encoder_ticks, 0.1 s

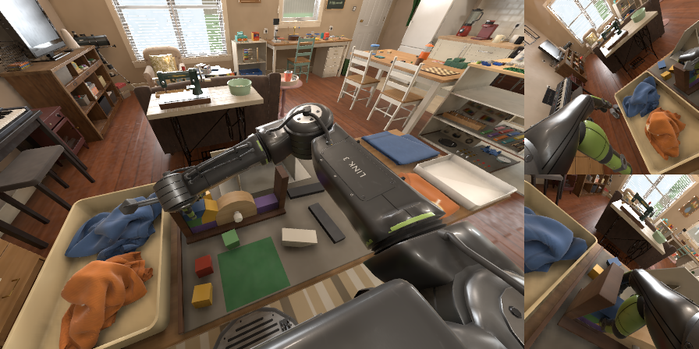R joints 96 4 -107 97 56 -78 103, 472 74 913, 0 -1 -100, 100 -1 0, 40, tips 14 18 124, 24 73 125, 6 72 125, -10 43 56, -22 42 51. L joints -13 85 70 120 98 -109 27, 296 415 1195, 0 0 -100, -100 0 0, 96, tips 15 12 123, 23 -106 124, 6 -106 125, -10 -40 66, -21 -39 60. Torso joints 407. Base. Head -20 45. Camera 98 -25 1384, 66 -24 -71, -34 -94 0
3135,2092,828,3156,2681,1160,3214,40,14,18,124,24,73,125,6,72,125,-10,43,56,-22,42,51,1903,3017,2841,3417,3158,811,2358,96,15,12,123,23,-106,124,6,-106,125,-10,-40,66,-21,-39,60,407,0,0,2048,1821,2560

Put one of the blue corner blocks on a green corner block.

3135,2091,828,3157,2681,1160,3214,45,15,14,124,24,76,126,6,76,126,-10,42,56,-22,42,51,1903,3017,2841,3417,3158,811,2358,96,15,12,123,23,-106,124,6,-106,125,-10,-40,66,-21,-39,60,407,0,0,2048,1821,2560
